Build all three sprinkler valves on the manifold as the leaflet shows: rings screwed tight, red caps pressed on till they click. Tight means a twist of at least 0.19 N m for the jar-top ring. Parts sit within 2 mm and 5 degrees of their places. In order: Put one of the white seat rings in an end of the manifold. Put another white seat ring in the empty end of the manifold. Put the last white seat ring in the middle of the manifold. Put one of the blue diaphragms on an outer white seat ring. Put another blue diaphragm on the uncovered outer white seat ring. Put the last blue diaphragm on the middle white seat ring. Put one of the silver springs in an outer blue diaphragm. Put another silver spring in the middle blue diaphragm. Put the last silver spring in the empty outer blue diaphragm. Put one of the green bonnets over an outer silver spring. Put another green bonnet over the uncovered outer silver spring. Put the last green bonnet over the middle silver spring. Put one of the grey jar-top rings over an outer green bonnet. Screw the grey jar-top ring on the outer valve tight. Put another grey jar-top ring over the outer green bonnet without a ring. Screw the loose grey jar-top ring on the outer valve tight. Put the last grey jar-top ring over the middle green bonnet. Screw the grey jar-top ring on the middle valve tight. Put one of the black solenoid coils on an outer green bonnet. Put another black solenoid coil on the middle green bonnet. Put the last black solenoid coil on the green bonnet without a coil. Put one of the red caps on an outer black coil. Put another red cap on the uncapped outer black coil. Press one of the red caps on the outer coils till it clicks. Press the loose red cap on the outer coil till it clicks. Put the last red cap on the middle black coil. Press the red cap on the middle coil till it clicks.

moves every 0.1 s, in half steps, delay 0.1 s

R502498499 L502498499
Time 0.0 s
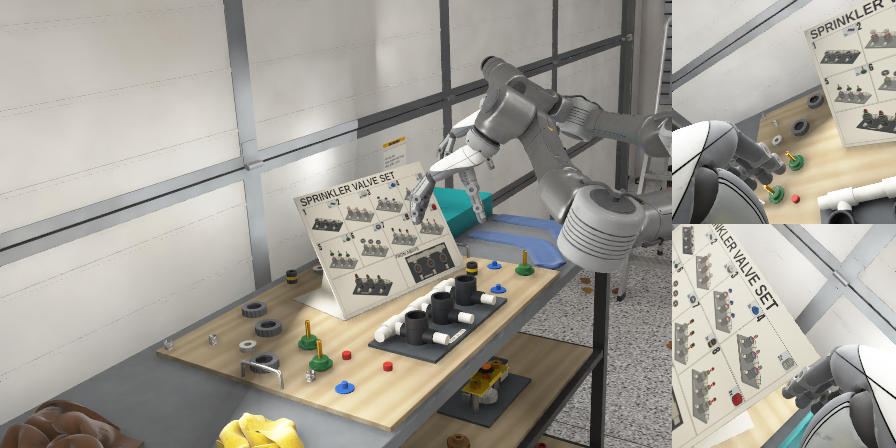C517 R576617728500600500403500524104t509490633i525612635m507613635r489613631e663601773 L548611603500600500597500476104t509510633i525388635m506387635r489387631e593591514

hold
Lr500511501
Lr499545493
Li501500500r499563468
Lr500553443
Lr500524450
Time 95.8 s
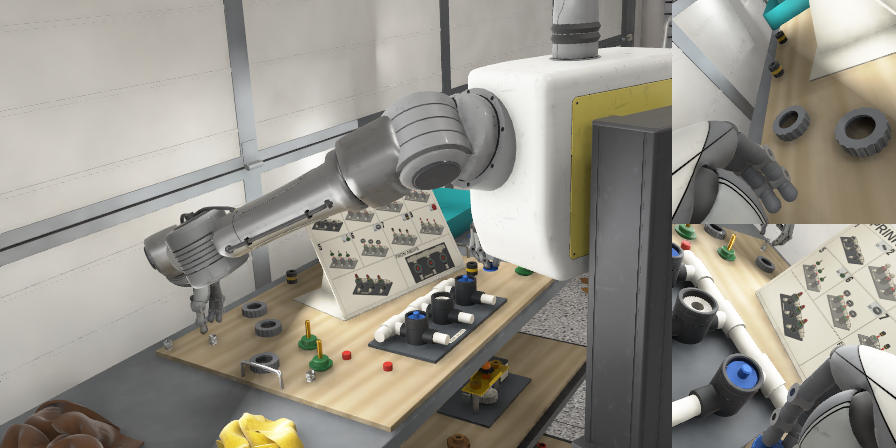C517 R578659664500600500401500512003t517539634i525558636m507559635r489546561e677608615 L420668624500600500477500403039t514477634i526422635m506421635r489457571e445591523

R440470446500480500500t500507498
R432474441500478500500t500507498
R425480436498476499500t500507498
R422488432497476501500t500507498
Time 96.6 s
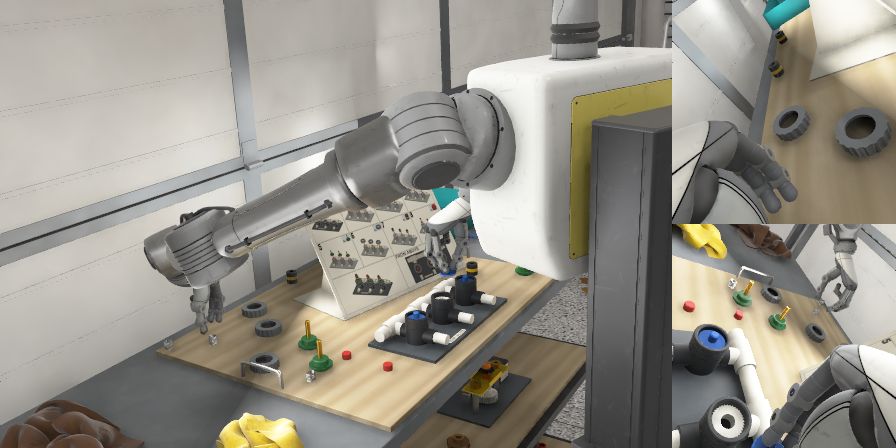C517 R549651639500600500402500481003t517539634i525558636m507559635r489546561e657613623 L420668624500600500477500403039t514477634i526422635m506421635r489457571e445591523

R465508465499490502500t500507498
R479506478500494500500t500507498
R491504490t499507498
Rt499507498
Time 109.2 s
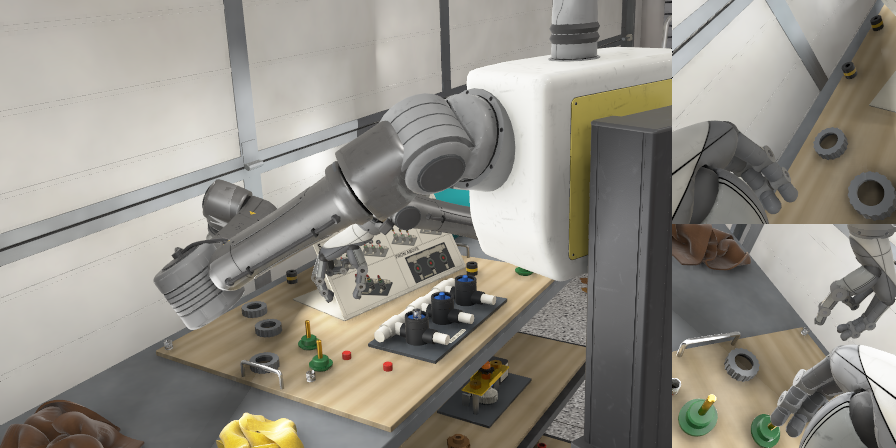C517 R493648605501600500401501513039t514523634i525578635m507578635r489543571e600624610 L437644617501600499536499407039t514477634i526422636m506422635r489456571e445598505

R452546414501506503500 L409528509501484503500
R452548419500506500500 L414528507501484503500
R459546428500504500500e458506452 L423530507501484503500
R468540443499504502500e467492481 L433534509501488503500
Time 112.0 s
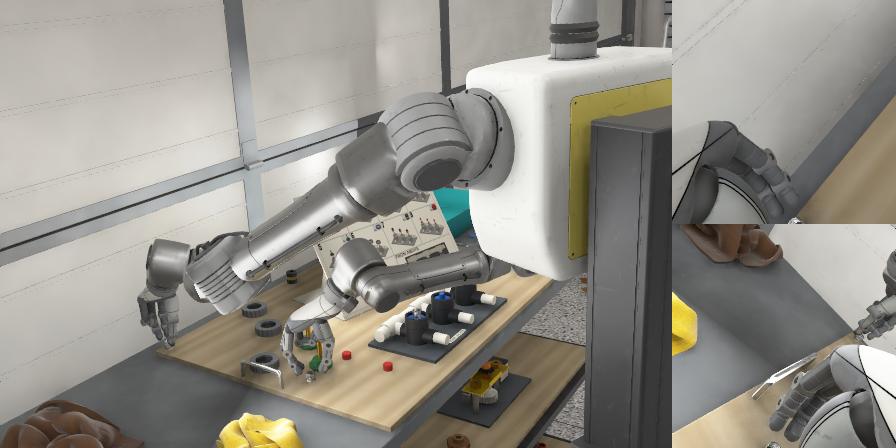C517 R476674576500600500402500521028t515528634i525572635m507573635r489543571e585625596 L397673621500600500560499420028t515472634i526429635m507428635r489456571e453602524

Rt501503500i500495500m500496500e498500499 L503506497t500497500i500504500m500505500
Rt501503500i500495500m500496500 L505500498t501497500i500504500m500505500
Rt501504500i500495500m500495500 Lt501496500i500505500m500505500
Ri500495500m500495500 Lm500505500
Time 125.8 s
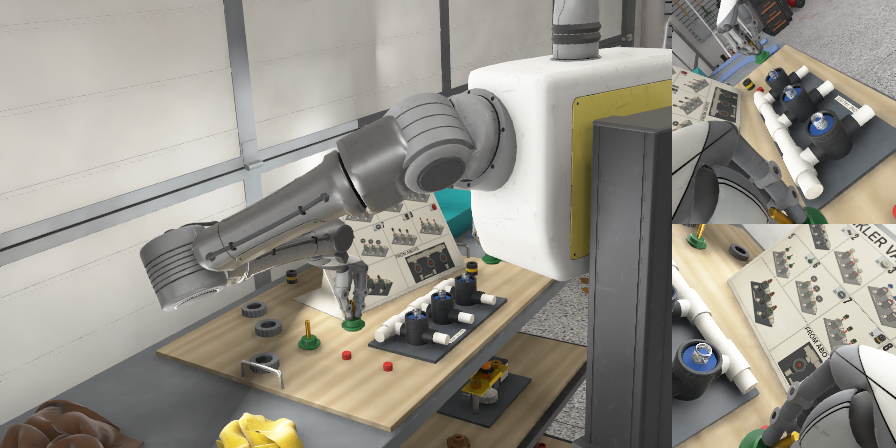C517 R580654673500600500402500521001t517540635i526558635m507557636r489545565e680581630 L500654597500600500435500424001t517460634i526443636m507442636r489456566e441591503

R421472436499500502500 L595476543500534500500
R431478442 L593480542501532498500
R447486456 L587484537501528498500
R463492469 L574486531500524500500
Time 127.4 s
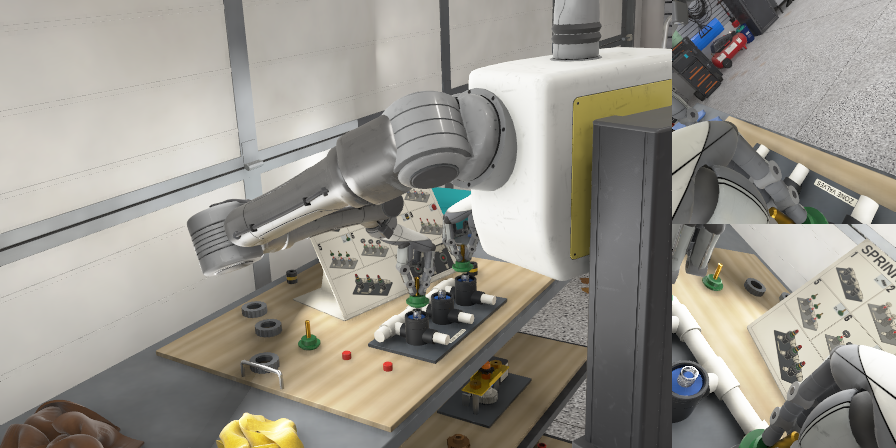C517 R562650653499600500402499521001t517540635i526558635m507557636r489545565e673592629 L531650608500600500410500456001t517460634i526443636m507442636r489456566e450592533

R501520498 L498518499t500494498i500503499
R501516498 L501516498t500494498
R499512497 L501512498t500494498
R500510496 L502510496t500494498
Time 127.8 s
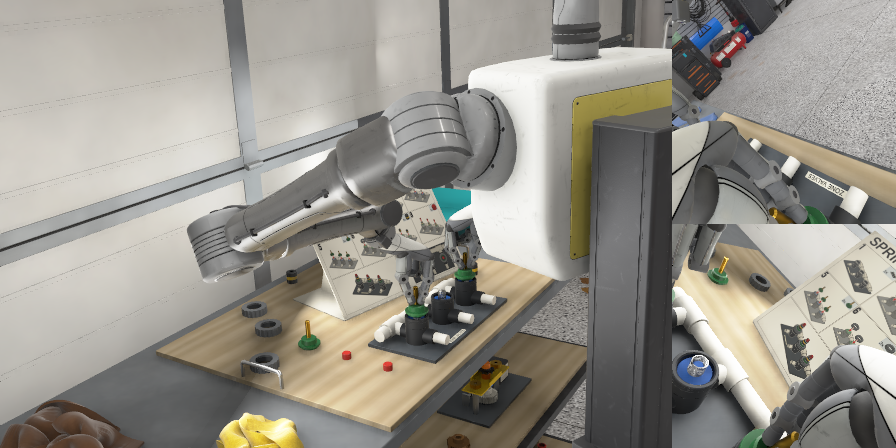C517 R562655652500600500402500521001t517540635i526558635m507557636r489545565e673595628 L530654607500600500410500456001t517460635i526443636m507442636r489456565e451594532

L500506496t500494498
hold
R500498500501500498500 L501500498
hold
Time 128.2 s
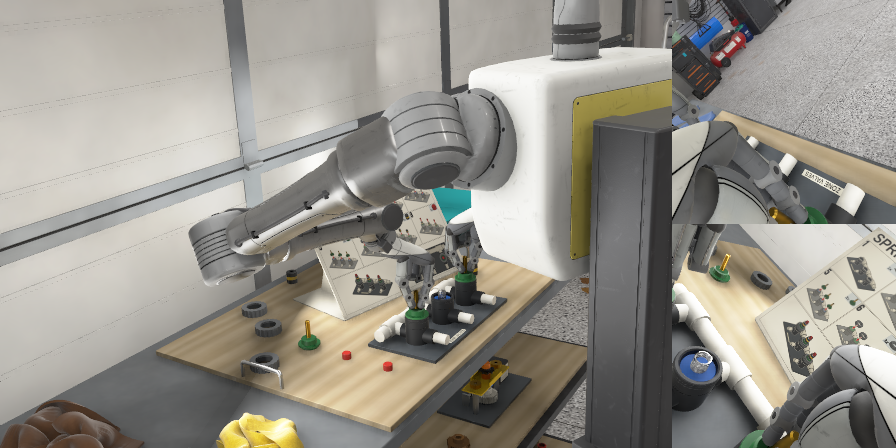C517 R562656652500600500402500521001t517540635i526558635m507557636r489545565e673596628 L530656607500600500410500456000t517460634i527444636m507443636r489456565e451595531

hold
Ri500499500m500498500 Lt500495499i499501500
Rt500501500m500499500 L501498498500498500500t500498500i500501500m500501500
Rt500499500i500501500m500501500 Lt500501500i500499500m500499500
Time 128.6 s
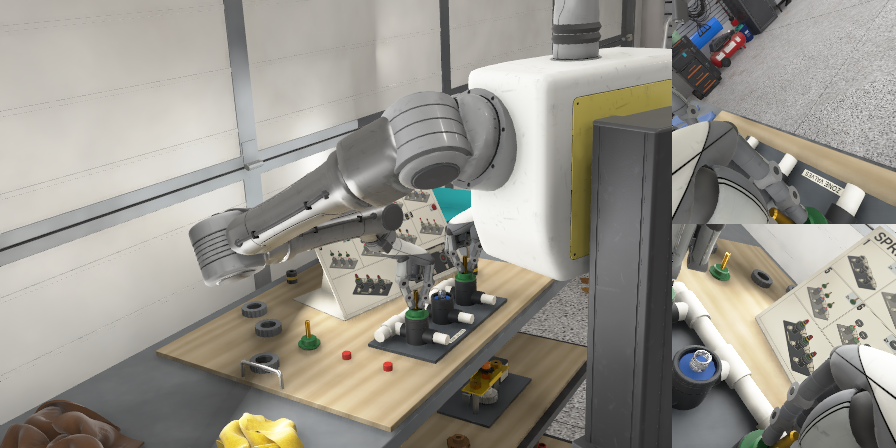C517 R562656652500600500402500521002t517540635i526559636m507557636r489545565e672595628 L530656607500600500410500455001t517460635i526444636m507443636r489456565e451595531

L501498498500500500500
Rt500499500i500501500m500501500 Lm500499500
Rt500499500i500501500m500502500 L499492497t500501500i500498500m500498500e498488506
Rt500497500i500503500m500504500 L499478497t500503500i500496500m500496500
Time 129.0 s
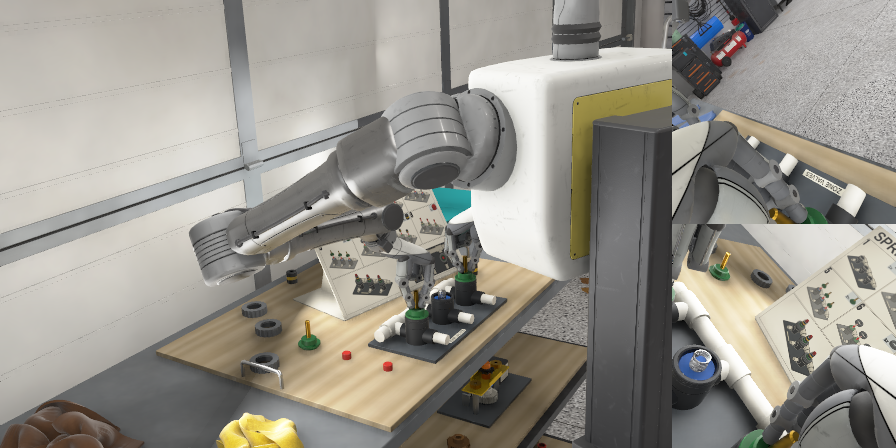C517 R562656652500600500402500521004t516538635i526560636m507558636r489545565e672595628 L530656607500600500411500455003t516462635i526443636m507441636r489456565e451595531

Rt499494500i500507500m500510500r500499502 L499462497t499506499i500491499m500491499r500500502
Rt499492500i500509500m500511500r500499504 L499456497t499508500i500488500m500490500r500501504
Rt499493500i500509500m500510500r500499505 L500454500t498510500i500488500m500489500r500501504
L496462514500496500500t498510500i499489500m500490500r500501503
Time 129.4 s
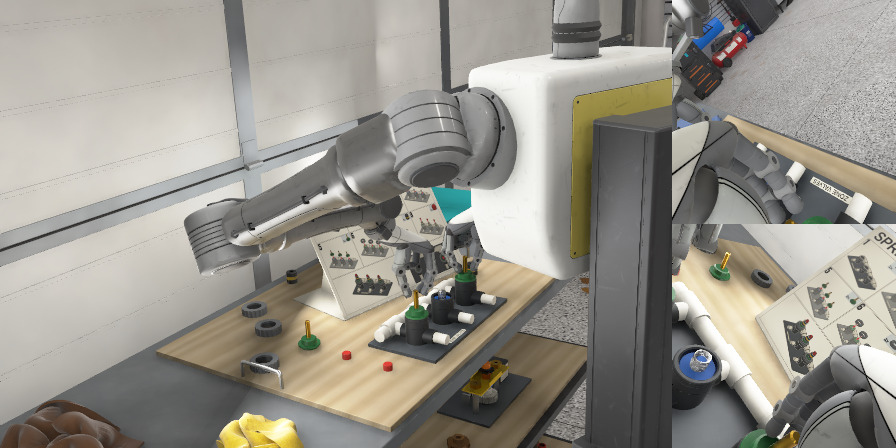C517 R563656652500600500402500521020t515532635i526568635m507569636r489544568e672595628 L530649607500600500411500455021t515469634i526432635m507431635r489456568e449591532

Rr500500502 L492470529500492500500t498511500i499489500m500490500r500500502
R499496497r500500501 L483468545500486500500t498511499i500489500m500490500
R499490497 L477458555500482500500t498511499i500489500m500489500r500500501
R500474496 L471452557500480500500t498511500i500489500m500489500
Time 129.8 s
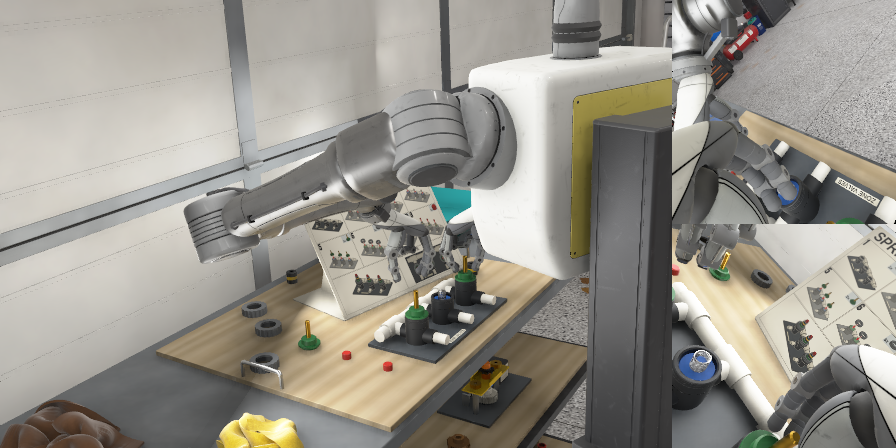C517 R562656652500600500402500521027t515529635i526572635m507572636r489543571e672595628 L528643613500600500413500450044t514480634i526420635m507420635r489457571e449587536

R502460496 L468450554502480501500t498511500i500489500m500489500
R499452497 L467448547502480501500t498511500i500490500m500489500
R495452496 L465448542500480500500t499506500
R481462490 L459446539500478500500t500502500
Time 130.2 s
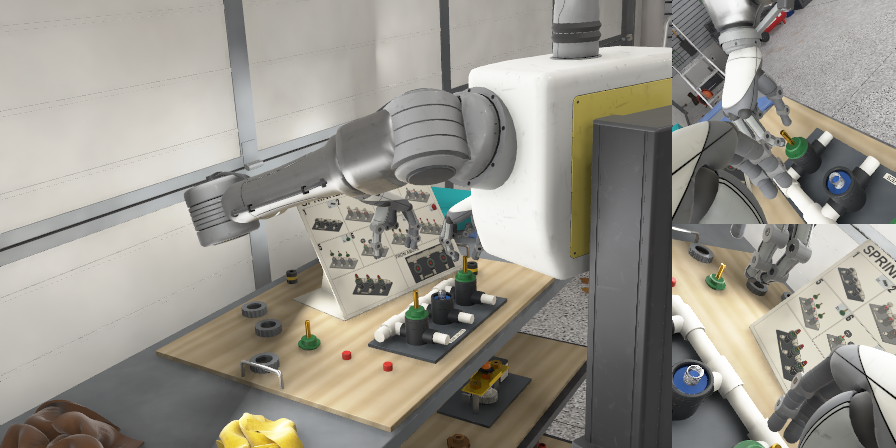C517 R562648652500600500402500521027t515529635i526572635m507572636r489543571e673592629 L521631626500600500422500437075t511495634i526405635m507404635r489457571e449582540

R463476480 L457446536502478501500i500499500
R437486469 L452444532502478501500
R417494460 L450444526502478501500
R402500454 L448446521500478500500
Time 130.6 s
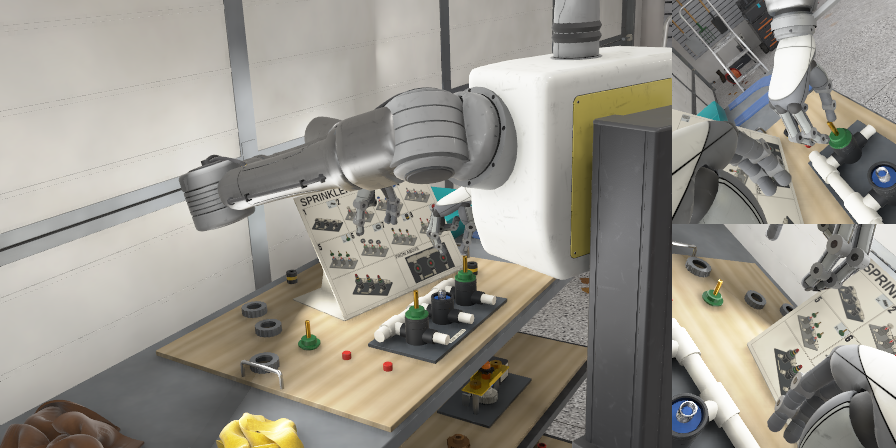C517 R553644648500600500402500521027t515529635i526572635m507572636r489543571e667593632 L512620634500600500434500425077t511496634i526403635m507402635r489457571e448576542

R396506449 L447452517500478500500
R394508448e393540507 L445456511500480500500
R394510448 L447458508502482501500
R395512451 L445464503502482501500
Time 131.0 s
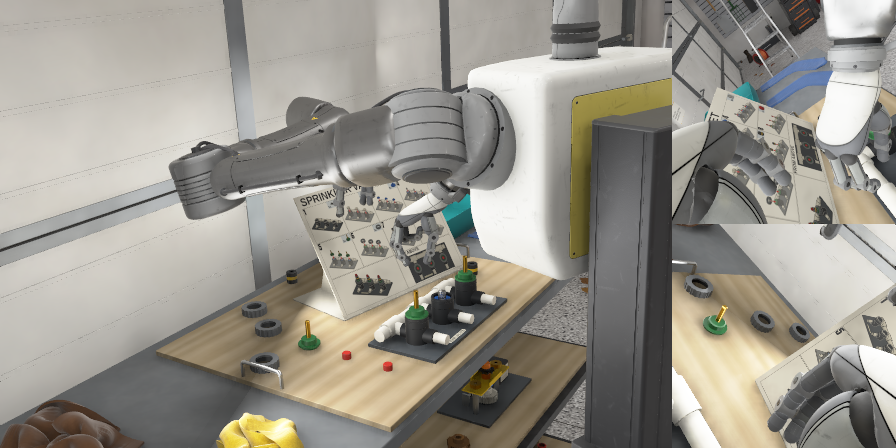C517 R534645639501600500402501521027t515529635i526572635m507572636r489543571e646602634 L502612638500600499444500417077t511496634i526403635m507402635r489457571e445570540

R396516449 L445472501500484500500
R396516449 L444478500500484500500
R397518450 L445482501500484500500
R398520453 L447488497499486502500e490488483
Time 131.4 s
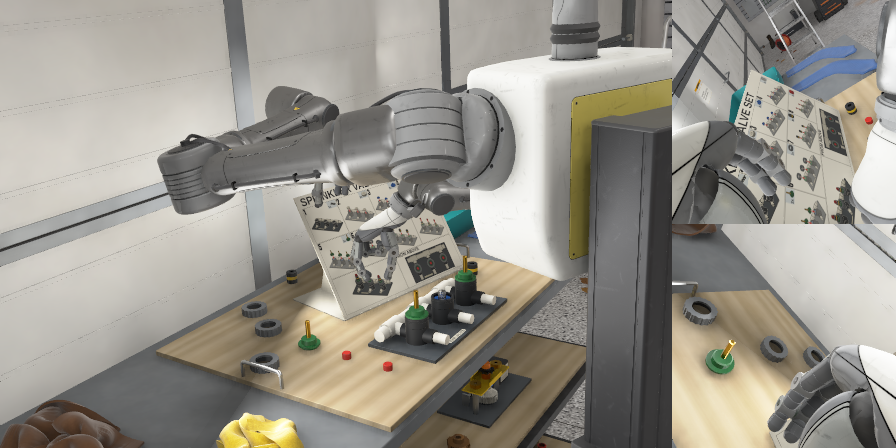C517 R509649628501600500402501521027t515529635i526572635m507572636r489543571e624608631 L489605639501600500456500410077t511496634i526403635m507402635r489457571e442566536

R397522452 L449494498499486502500e491488485
R398524453 L449502498502486501500
R402526454 L451508499502486501500
R415528460 L450516500500486500500
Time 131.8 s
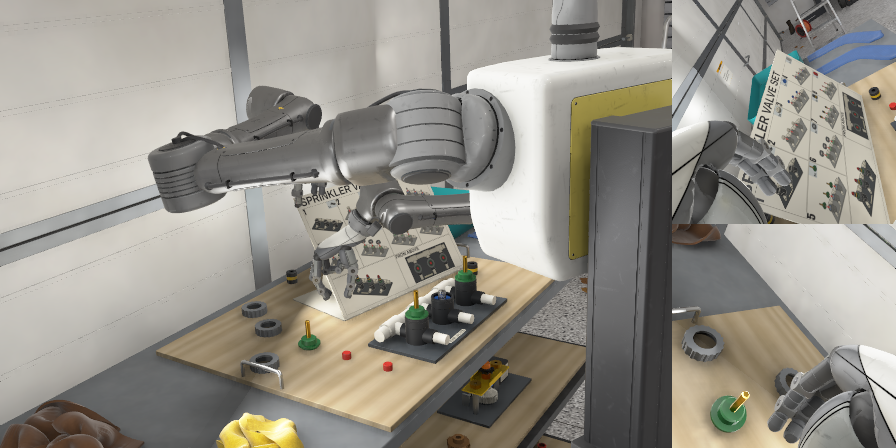C517 R487654618501600500402502521027t515529635i526572635m507572636r489543571e602611624 L477605638500600500466500406077t511496634i526403635m507402635r489457571e440564532

R432528467 L449522502500486500500
R457524479 L452530506499486502500
R477518488 L453534508499486502500
R493510497 L457542510499486502500
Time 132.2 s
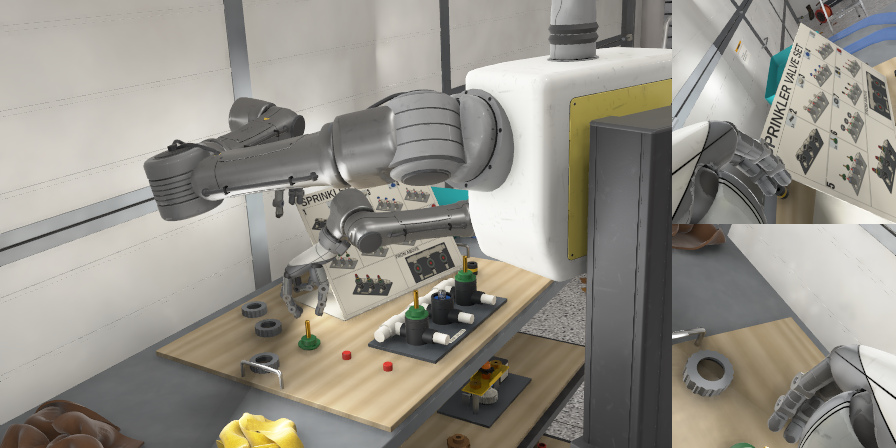C517 R474660612501600500402501521027t515529635i526572635m507572636r489543571e587612616 L466610639500600500475500403077t511496634i526403635m507402635r489457571e439566530

R502504501 L459546511502486501500
L459552515502484501500
L458560517502484501500
L461562520501486503500
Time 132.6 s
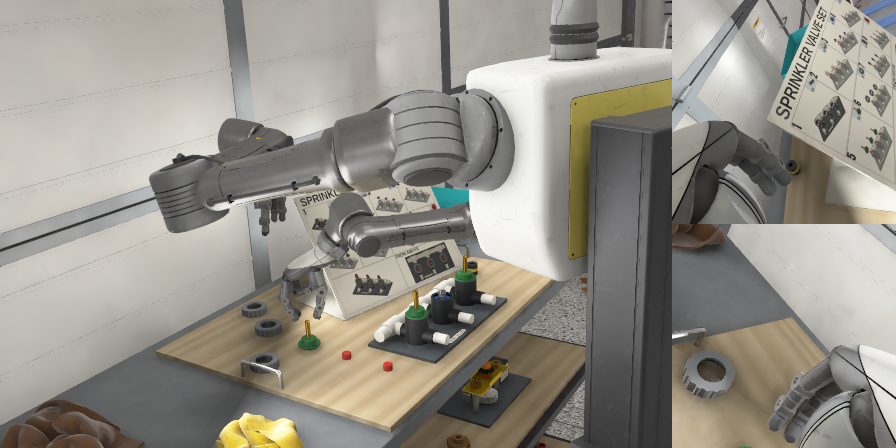C517 R473661612501600500402501521027t515529635i526572635m507572636r489543571e586612615 L456621642501600500486500401077t511496634i526403635m507402635r489457571e440571530

L465564522501486503500
R503498499 L468566523501486503500
L469568526501486503500
L471576531502486501500e533532540
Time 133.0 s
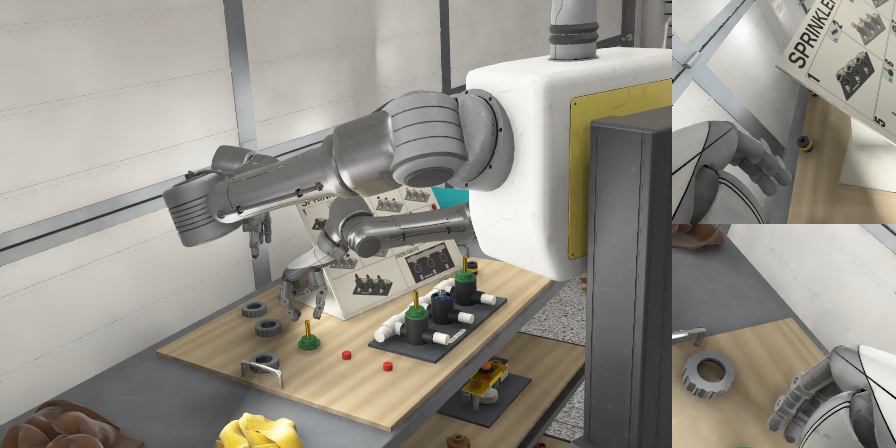C517 R473661612501600500402500521027t515529635i526572635m507572636r489543571e586612615 L449633647500600500495500400077t511496634i526403635m507402635r489457571e444578533

L473584534502486501500
L474588537501486503500
L477588538501488503500
L483578534501490503500
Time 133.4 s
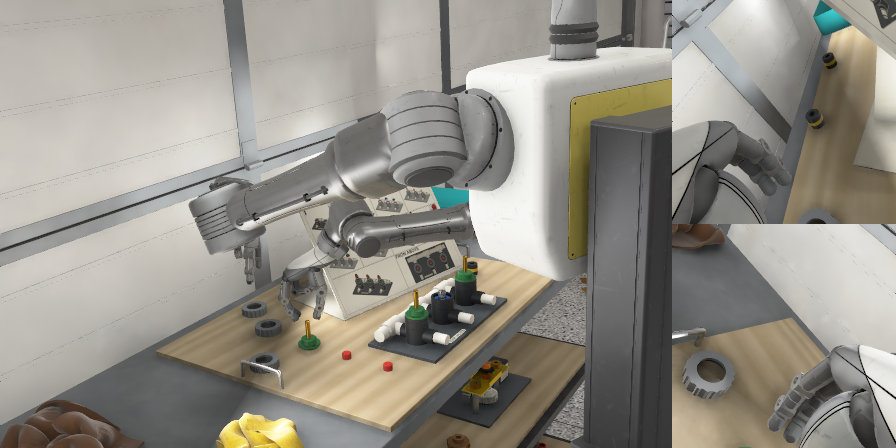C517 R473661612501600500402500521027t515529635i526572635m507572636r489543571e586612615 L442651654501600499505499400077t511496634i526403635m507402635r489457571e452585542

L488566528501492503500
L495548517503494503500
L500532511
L503514503501498503500
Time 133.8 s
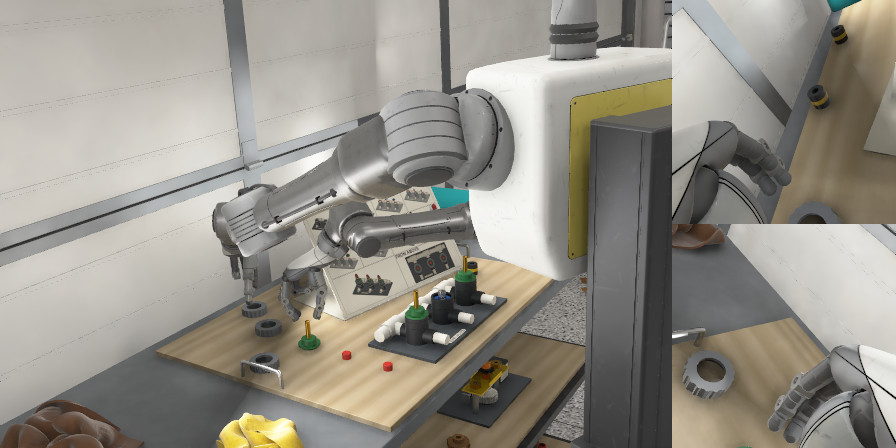C517 R473661612500600500402500521027t515529635i526572635m507572636r489543571e586612615 L439666660501600500511500401077t511496634i526403635m507402635r489457571e463591553

hold
L503496497
hold
hold
hold
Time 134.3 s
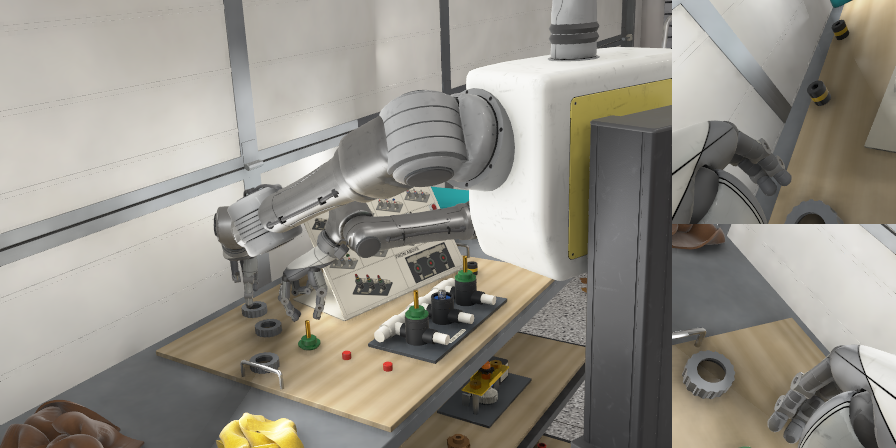C517 R473661612501600500402500521027t515529635i526572635m507572636r489543571e586612615 L438668661500600500511500401077t511496634i526403635m507402635r489457571e465591554

R504498500 L508494497
R506498502 L510494498
L508494497
hold
hold
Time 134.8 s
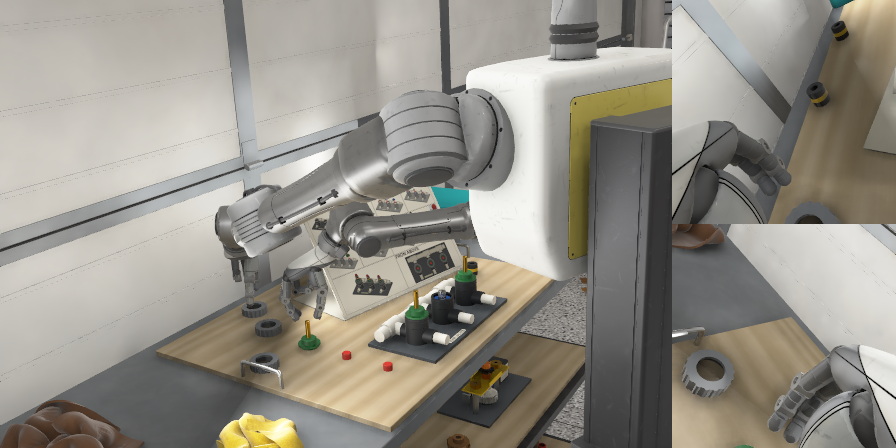C517 R473661612500600500402500521027t515529635i526572635m507572636r489543571e586612615 L439667661500600500511500401077t511496634i526403635m507402635r489457571e465591554

hold
R504512500t501505500i500497500m499496500
R504526500t501507500i500495500m499494500e500504496
R505538498t501507500i500495500m500494500e499506491
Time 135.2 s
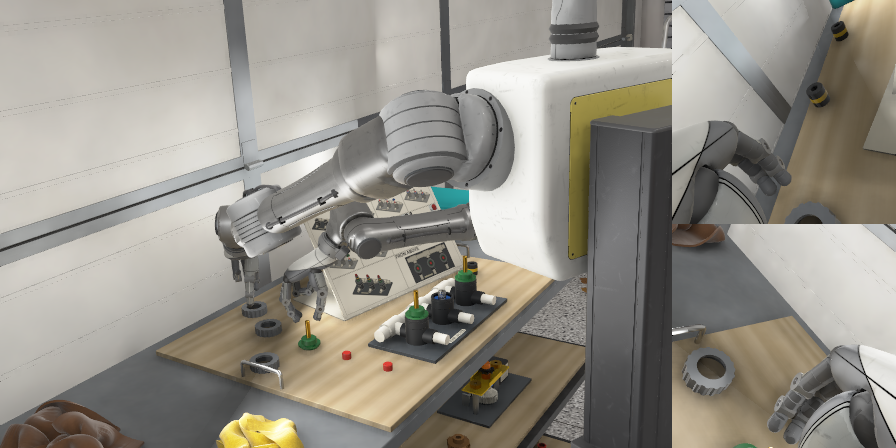C517 R474662613501600500402500521025t515530635i526571635m507572636r489543571e586613615 L439667661500600500511500401077t511496634i526403635m507402635r489457571e465591554

R503540499t501506500i500494500m500494500
R503532499t501506500i500495500m500494500
R503522499t501505500i500494500m500494500
Rt501506500i499494500m500494500
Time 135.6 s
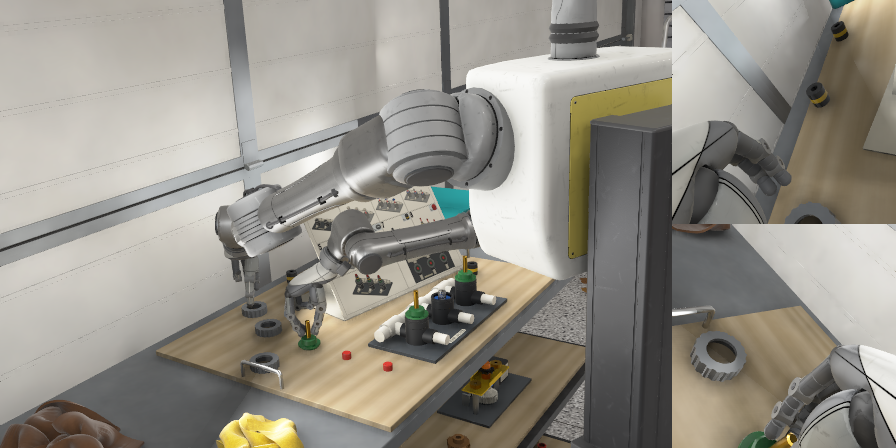C517 R474670612501600500402501521009t516538635i526564636m507563636r489543571e587615613 L439667661500600500511500401077t511496634i526403635m507402635r489457571e465591554

Rt501506500i499494500m500494500
R504500500t500501499i500494499m500495499
Rt501507497i500498498m500498498r500500499
Rt501507497r500500497
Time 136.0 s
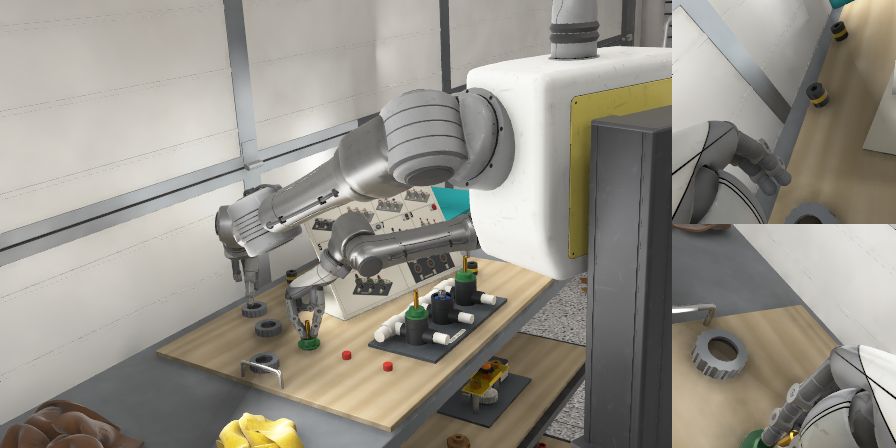C517 R474671612500600500402500521001t517540635i526558636m507557636r489543571e587615612 L439667661500600500511500401077t511496634i526403635m507402635r489457571e465591554

Rt501507498i499500499
Rr500500497
Ri499498500r500501498
hold
hold
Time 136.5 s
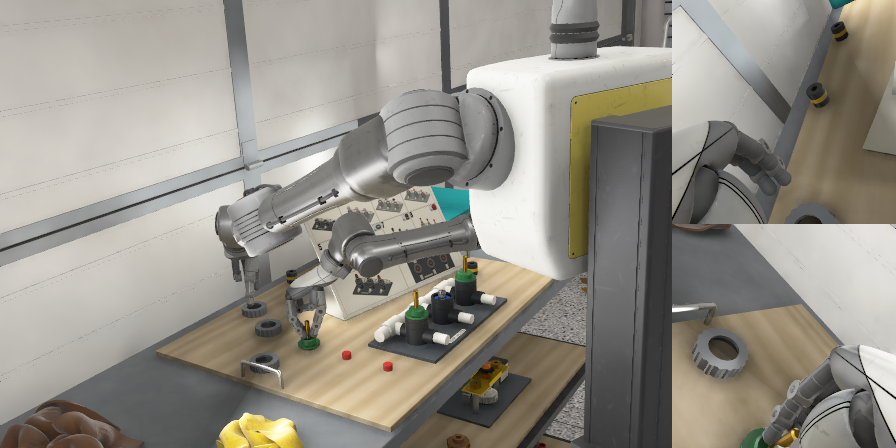C517 R474671612500600500402500521001t517542635i526559635m507558635r489544567e587615612 L439667661500600500511500401077t511496634i526403635m507402635r489457571e465591554

R504492500
R510484502500498500500
R527476507499492502500
R547472511499488502500
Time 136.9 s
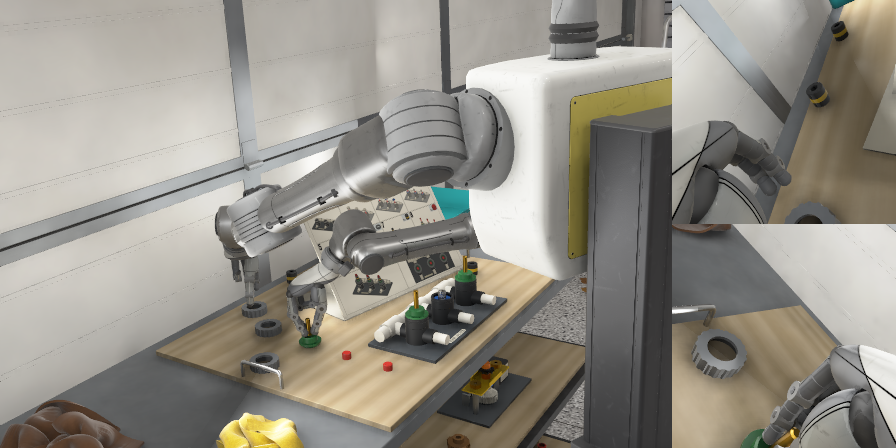C517 R475669613500600500402500520001t517542635i526560636m507558635r489544566e587615613 L439667661500600500511500401077t511496634i526403635m507402635r489457571e465591554

R571468517500482500500
R586464522500476500500
R598464526498470499500
R600464525498468499500e588452570
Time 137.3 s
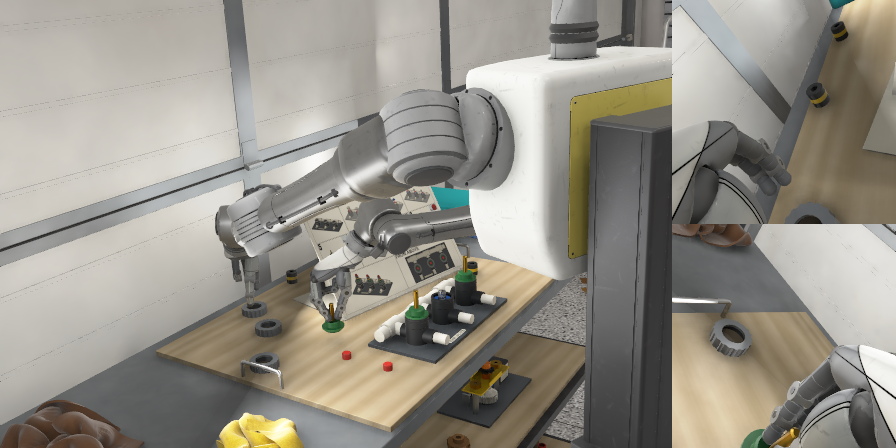C517 R490663617499600501400499506001t517542635i526560636m507558635r489544566e601613622 L439667661500600500511500401077t511496634i526403635m507402635r489457571e465591554

R602462526498466499500
R602464526499466497500
R601464528499466497500
R602466526499466497500
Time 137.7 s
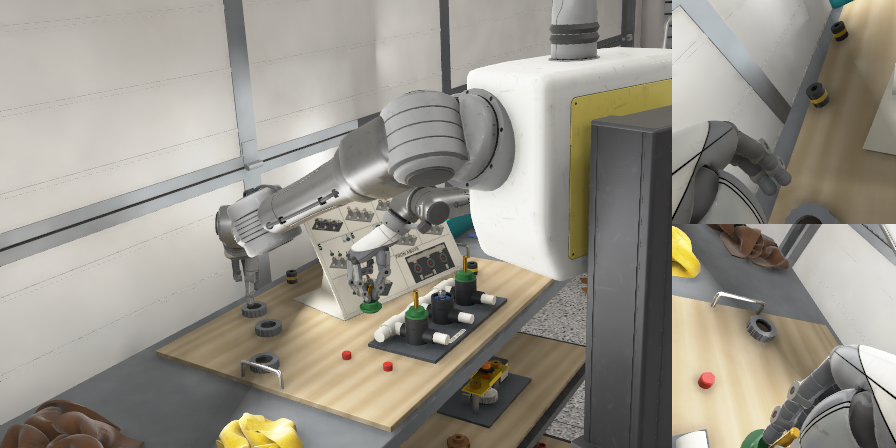C517 R510656622499600501402500482001t517542635i526560636m507558635r489544566e620603635 L439667661500600500511500401077t511496634i526403635m507402635r489457571e465591554

R600468525496468498500t500505499i499497499r500500499
R596470525496472498500
R584472523498476499500
R571478517499480497500
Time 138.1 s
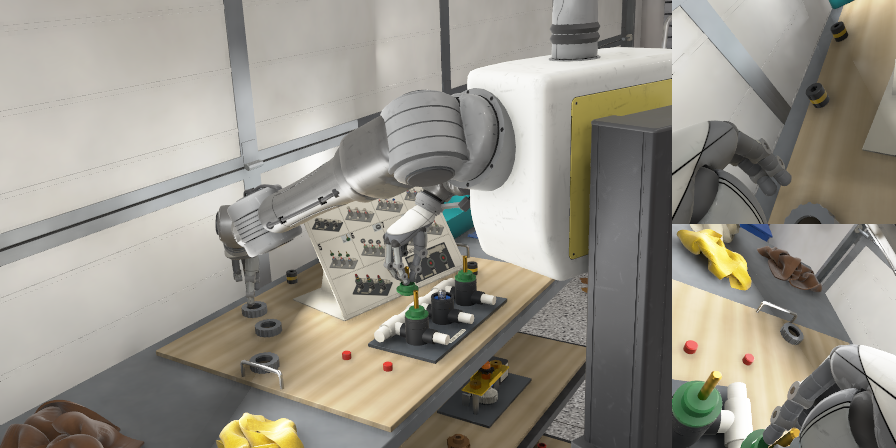C517 R530650628499600501408500461001t517542635i526560636m507558635r489544566e638589642 L439667661500600500511500401077t511496634i526403635m507402635r489457571e465591554

R550488510499486497500
R532494507498492499500t500505499
R516498503t500505499
Rt500505498
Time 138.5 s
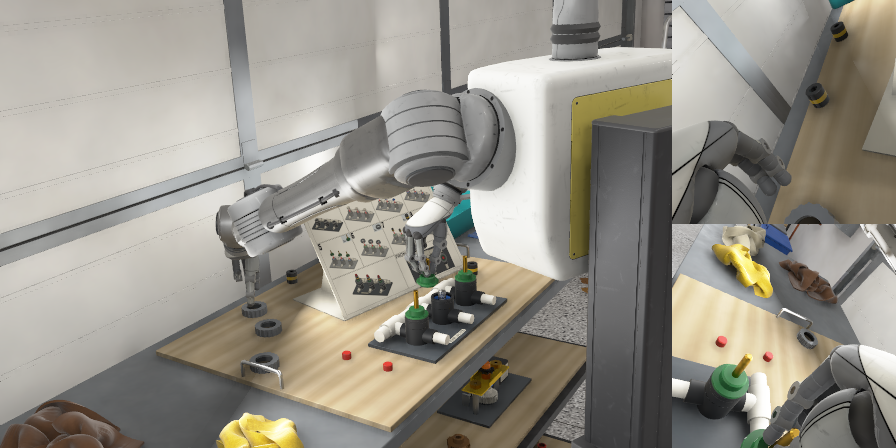C517 R540648631499600500411499454001t517542635i526560636m507558635r489544566e647583644 L439667661500600500511500401077t511496634i526403635m507402635r489457571e465591554

R501498498499500497500t500505498
Rt499505498
Rt499505499
Rt499505499
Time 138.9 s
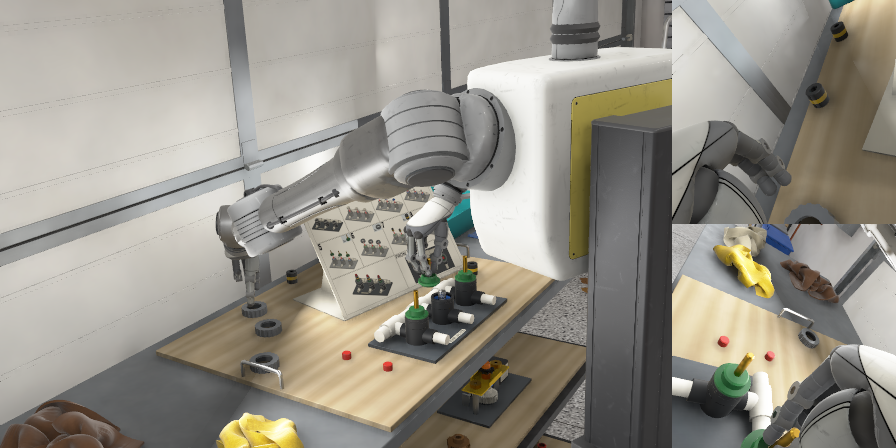C517 R540648631500600500411500453001t517542635i526560636m507558635r489544566e647582644 L439667661500600500511500401077t511496634i526403635m507402635r489457571e465591554

Rt499505499
R500498496t499505498
Rt499505498
Rt499505498
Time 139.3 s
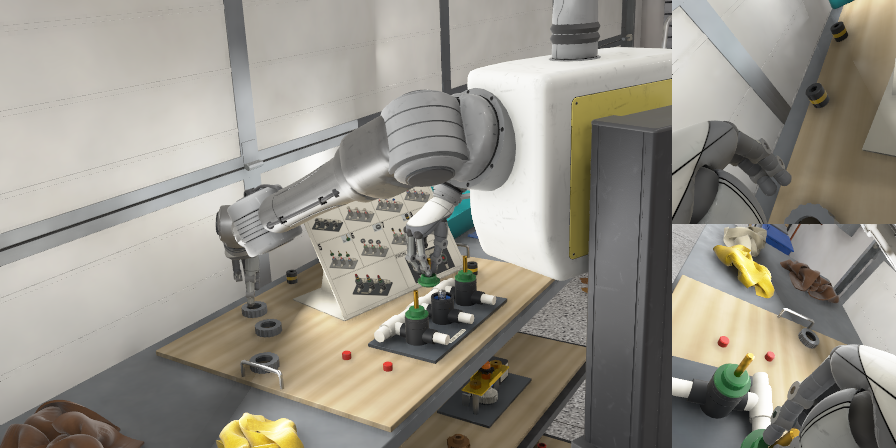C517 R540648630500600500411500453001t517542635i526560636m507558635r489544566e647582644 L439667661500600500511500401077t511496634i526403635m507402635r489457571e465591554

Rt499505499
Rt499505499m500499500
Rt499505499
R508500497t499505498
